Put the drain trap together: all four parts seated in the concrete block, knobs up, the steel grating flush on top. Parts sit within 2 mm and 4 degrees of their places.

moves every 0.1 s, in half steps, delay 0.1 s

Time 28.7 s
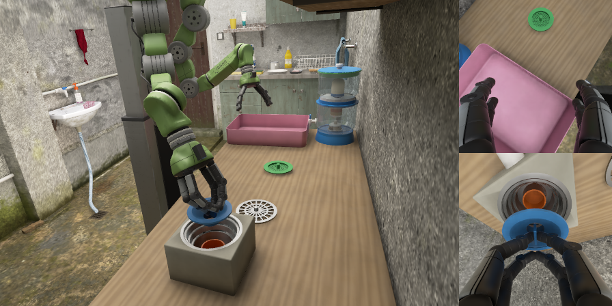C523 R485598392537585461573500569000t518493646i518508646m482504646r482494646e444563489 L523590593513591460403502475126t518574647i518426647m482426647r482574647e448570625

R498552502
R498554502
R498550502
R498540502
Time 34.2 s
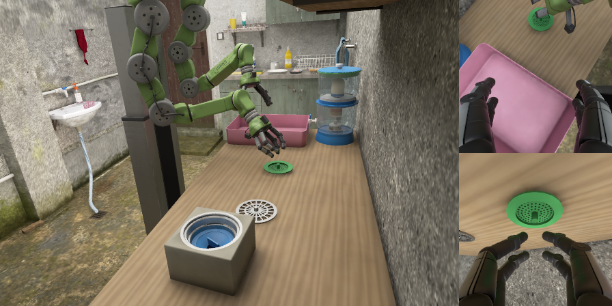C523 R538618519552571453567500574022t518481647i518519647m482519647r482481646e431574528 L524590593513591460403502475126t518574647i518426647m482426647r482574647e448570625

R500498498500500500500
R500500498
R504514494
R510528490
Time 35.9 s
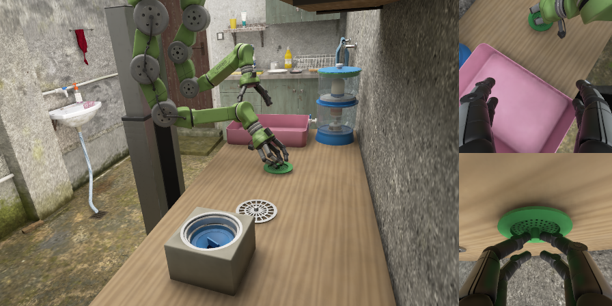C523 R541629516553571453566500575012t518486647i518514647m482514647r482485646e434575529 L524590593513591460403502475126t518574647i518426647m482426647r482574647e448570625

Rt500499500i500500499m500495500r500504501
Ri500500499m500495500r500504500
Rt500499499m500495500r500505500
Rm500495500r500506500
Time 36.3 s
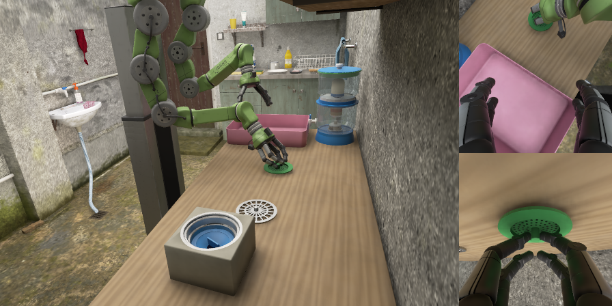C523 R541629516553571453566500575013t518486647i518514647m482508647r482490647e434575529 L524590593513591460403502475126t518574647i518426647m482426647r482574647e448570625

hold
Rt500505499i500494498m500495498r500505498
Rt500511496i500484494m500485492r500514492
Rt500517492i500476488m500476485r500522486
Rt500517492i500474487m500475485r500524486
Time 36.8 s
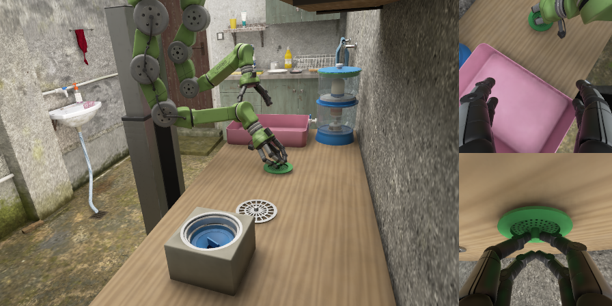C523 R541629516553571453566500575009t518488646i518513646m482505646r482494646e434575529 L524590593513591460403502475126t518574647i518426647m482426647r482574647e448570625

Rt500518491m500475485r500524486
hold
Rt500515493i500479490m500479488r500520489
Rt500509496i500486494m500486493r500513494
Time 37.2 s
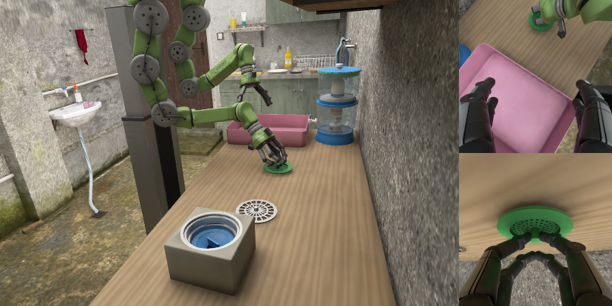C523 R541629516553571453566500575008t518488646i518512646m482504646r482494646e434575529 L524590593513591460403502475126t518574647i518426647m482426647r482574647e448570625

Rt500508497i500489496m500489495r500510495
hold
hold
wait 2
R498482498
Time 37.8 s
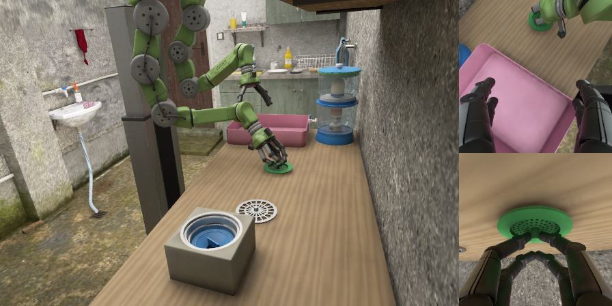C523 R541629516553571453566500575009t518488646i518513646m482505646r482493646e434575529 L524590593513591460403502475126t518574647i518426647m482426647r482574647e448570625

R498464496
R492444488500504500500
R485434471500510500500
R472442443500518500500i500487495m500487494r500512495
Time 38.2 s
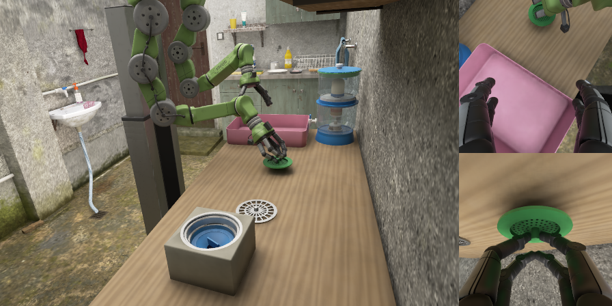C523 R540619513552571452568500573009t518488646i518513646m482505646r482493646e432574529 L524590593513591459403502475126t518574647i518426647m482426647r482574647e448570625

R461458418500526500500t500511495i500484493m500485492r500515493
R454472402498530500500t500513494i500481491m500482490r500517491
R452476396498532500500t500515494i500479490m500480489r500520490
R452478396498530500500t500516493i500477489m500478488r500522488
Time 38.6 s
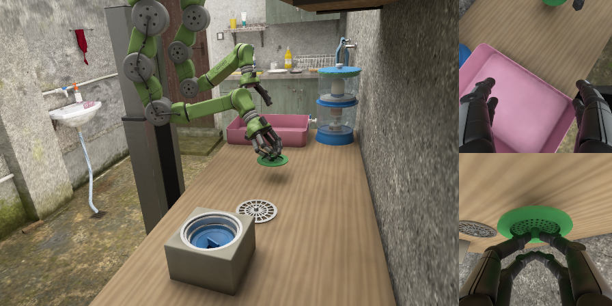C523 R531612494541571443581500559008t518488646i518512646m482504646r482494646e428573529 L523590593513591459403502475126t518574647i518426647m482426647r482574647e448570625

R452478398498528500500t500518492i500474487m500476486r500524486
R450478396498526500500
R450478396498524500500
R450478396500522500500
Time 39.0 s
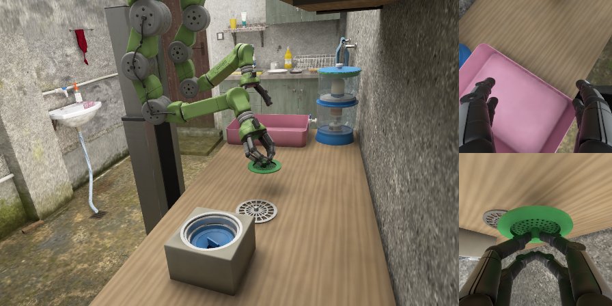C523 R521608473531571436590500543008t518489646i518512646m482504646r482494646e427573531 L524590593513591459403502475126t518574647i518426647m482426647r482574647e448570625

R450478396500520500500
R450478394498518500500
R452476394498514500500
R452476394498512500500
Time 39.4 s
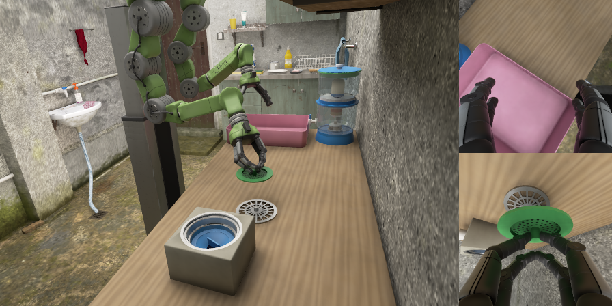C523 R511604452523571434595499532008t518489646i518512646m482504646r482494646e431572532 L523590593513591459403502475126t518574647i518426647m482426647r482574647e448570625

R450478396498512502500
R450478394498510502500
R450482394498506500500
R450486394
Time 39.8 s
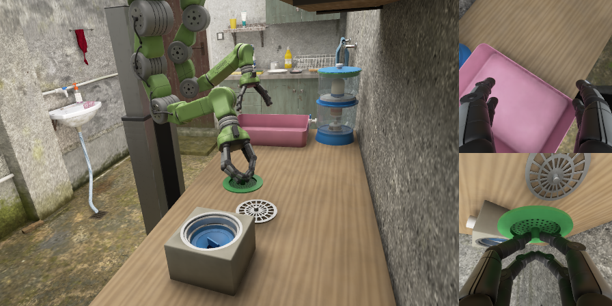C523 R501600430519571432596500527008t518489646i518512646m482504646r482494646e437572527 L524590593513591459403502475126t518574647i518426647m482426647r482574647e448570625

R448490392
R448494392498498500500
R450496394500496500500
R452496398500494502500
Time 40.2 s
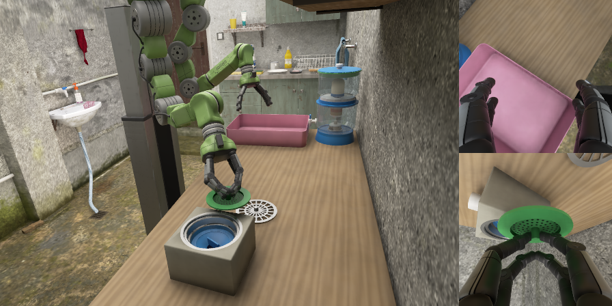C523 R491599408520571432596500528008t518489646i518512646m482504646r482494646e442571517 L524590593513591459403502475126t518574647i518426647m482426647r482574647e448570625

R456494404498494502500
R465496429498496500500
R476496453
R487496477500498500500
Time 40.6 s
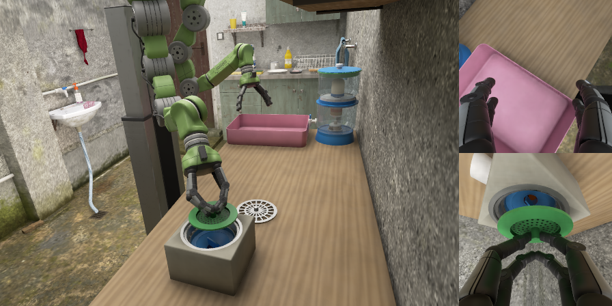C523 R483599393522571433595500531008t518489646i518512646m482504646r482494646e443569506 L523590593513591460403502475126t518574647i518426647m482426647r482574647e448570625

Rt500512495i500482492m500483491r500517492
Rt500507497i500488495m500489495r500510495
hold
R500498502
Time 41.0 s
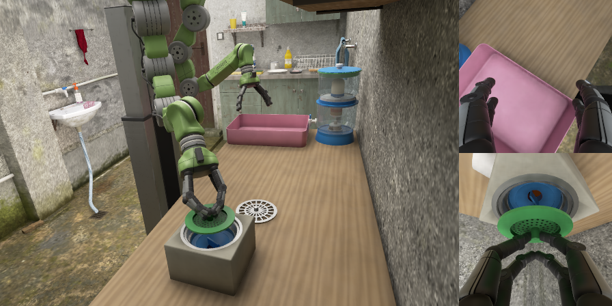C523 R483598392522571433595500532009t518488647i518512646m482504646r482493646e444568505 L524590593513591460403502475126t518574647i518426647m482426647r482574647e448570625

Rr500511495
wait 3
R500514502
R500530502
R500538502
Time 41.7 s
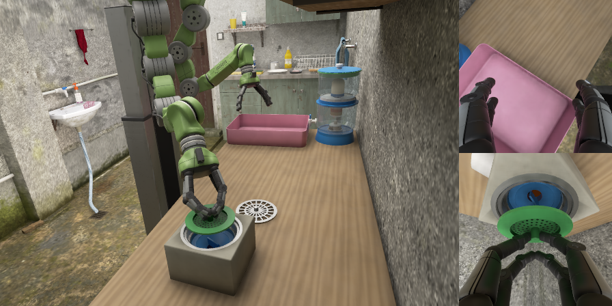C523 R483601392522571433595500532009t518488647i518512646m482504646r482493646e444569505 L523590593513591460403502475126t518574647i518426647m482426647r482574647e448570625

R500532502
R500530504
R498526504
R498526504
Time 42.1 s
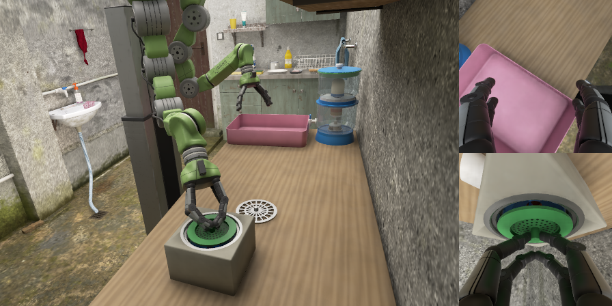C523 R483608392522571433595500532009t518488647i518512646m482504646r482493646e443570506 L524590593513591460403502475126t518574647i518426647m482426647r482574647e448570625

R498522502t500507497i500491497m500492496r500509496
R500514502t500502499i500497499m500497499r500503499
Rt500499500i500501500m500501500r500499500
Ri500501500m500501500
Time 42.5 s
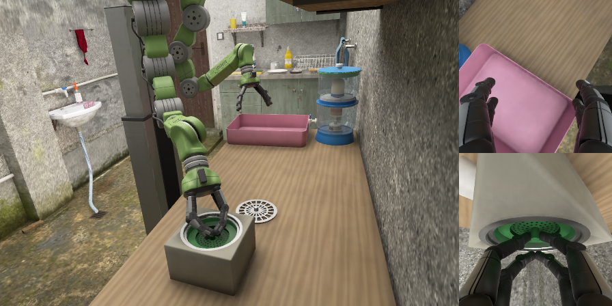C523 R483612391522571433595500532010t519487647i518513647m482505646r482493646e443570506 L523590593513591460403502475126t518574647i518426647m482426647r482574647e448570625

Rt500498500i500502500m500502500r500498500
R498498502t500498500i500502500m500502500r500498500
Rt500494500i500506500m500507500r500493500
Rm500512500r500491500
Rt500497500i500503500
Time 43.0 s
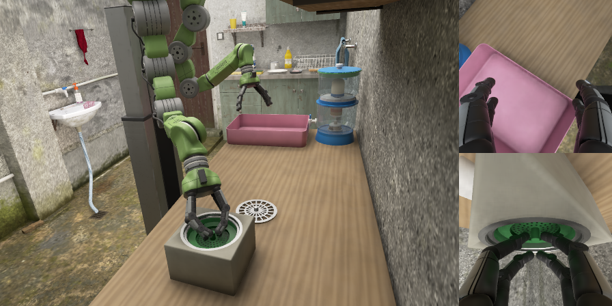C523 R483612392522571433595500532022t519481647i518518647m482512646r482486646e443570506 L523590593513591460403502475126t518574647i518426647m482426647r482574647e448570625

Rr500495500
Rt500501500
hold
hold
R500482502
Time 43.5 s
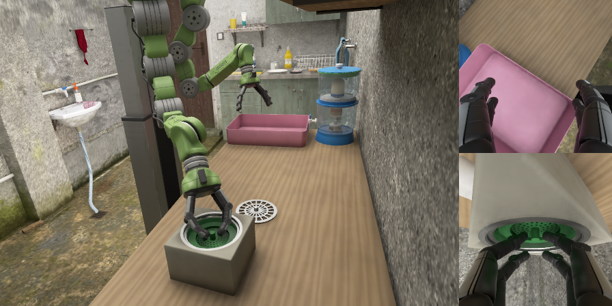C523 R483612392522571433595500532022t519481647i518519647m482519647r482482646e443570506 L523590593513591460403502475126t518574647i518426647m482426647r482574647e448570625

R502464506
R507446520500502500500e500502510
R516442541500504500500e501506522
R531460567500506500500
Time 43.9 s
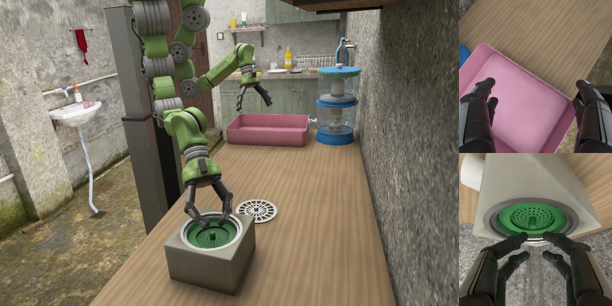C523 R485603395521571433595500530022t519481647i518519647m482519647r482481646e443571508 L523590593513591460403502474126t518574647i518426647m482426647r482574647e448571625

R544480590500508500500
R550498602500508500500
R552506604500508500500
R550520602500510500500
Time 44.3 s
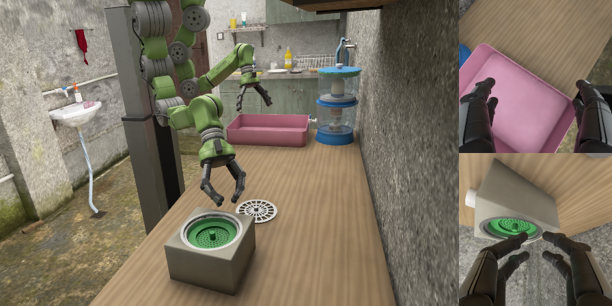C523 R495601414517571431597500525022t519481647i518519647m482519647r482481646e441572520 L524590593513591460403502474126t518574647i518426647m482426647r482574647e448571625

R548530600500510498500
R546542596500508498500
R544550592500506500500
R541554586500506500500
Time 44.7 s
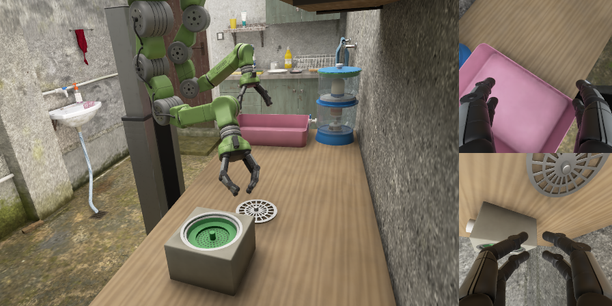C523 R504609434513570430598500518022t519481647i518519647m482519647r482481646e438573527 L523590593513591460403502475126t518574647i518426647m482426647r482574647e448571625

R537550578500506500500
R528538559500506500500
R520524541
R509512520
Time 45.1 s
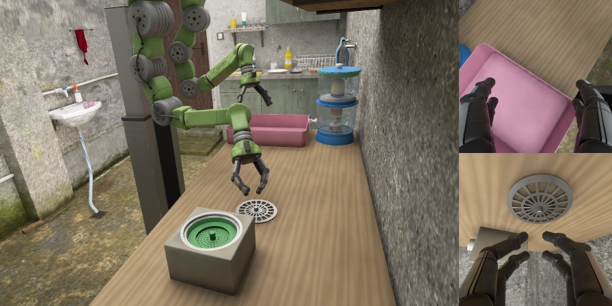C523 R511617446510570429599501514022t519481647i518519647m482519647r482481646e437574528 L524590593513591460403502475126t518574647i518426647m482426647r482574647e448571625

R502504508
hold
hold
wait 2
R502514494
